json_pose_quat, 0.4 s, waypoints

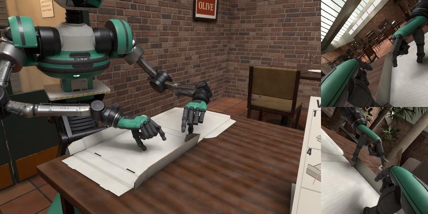R 517 107 819, 39 37 -84, 59 60 54, 44, tips 14 8 125, 15 91 125, 6 44 74, -10 40 66, -21 39 59. L 569 220 850, 30 -43 -85, -47 70 -53, 74, tips 15 14 122, 15 -105 124, 6 -44 74, -10 -40 66, -22 -39 59. Base. Camera 1142 -277 1182, -79 53 -30, 56 83 0
{"right": {"position": [0.517, 0.107, 0.819], "rotation": [0.112, 0.367, 0.887, 0.255], "gripper": 0.044, "thumb": [0.014, 0.008, 0.125], "index": [0.015, 0.091, 0.125], "middle": [0.006, 0.044, 0.074], "ring": [-0.010, 0.040, 0.066], "little": [-0.021, 0.039, 0.059]}, "left": {"position": [0.569, 0.220, 0.850], "rotation": [0.083, -0.282, 0.920, -0.261], "gripper": 0.074, "thumb": [0.015, 0.014, 0.122], "index": [0.015, -0.105, 0.124], "middle": [0.006, -0.044, 0.074], "ring": [-0.010, -0.040, 0.066], "little": [-0.022, -0.039, 0.059]}, "base": [0.000, 0.000, 0.000]}

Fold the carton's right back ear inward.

{"right": {"position": [0.520, 0.108, 0.803], "rotation": [0.114, 0.369, 0.884, 0.262], "gripper": 0.060, "thumb": [0.019, -0.009, 0.123], "little": [-0.021, 0.039, 0.060]}, "left": {"position": [0.583, 0.212, 0.851], "rotation": [0.082, -0.283, 0.919, -0.262], "gripper": 0.071, "thumb": [0.016, 0.011, 0.124], "little": [-0.021, -0.039, 0.059]}}
